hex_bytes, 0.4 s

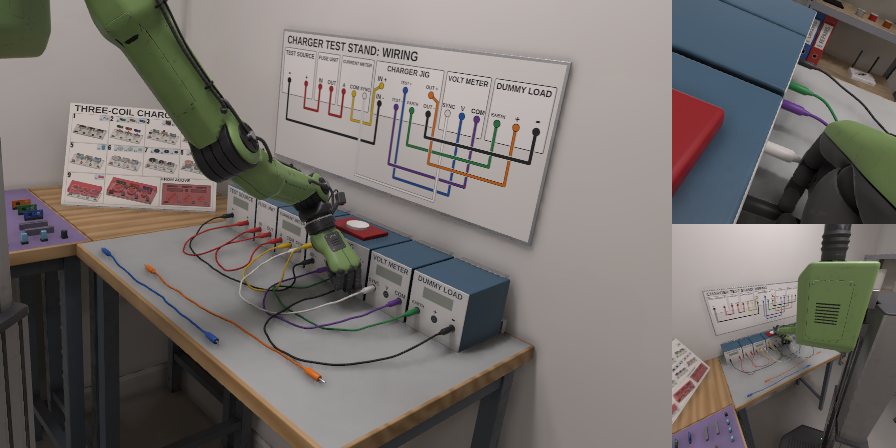R 74 513 1133, 12 97 19, 60 8 -80, 0, tips 15 36 106, 19 51 108, 6 45 63, -11 43 56. Base. Camera 536, 3 31 95, 99 -11 0

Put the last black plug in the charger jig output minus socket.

7AE8118297F07E27FDFFF80080080080080080080080080080080C7F4801800803
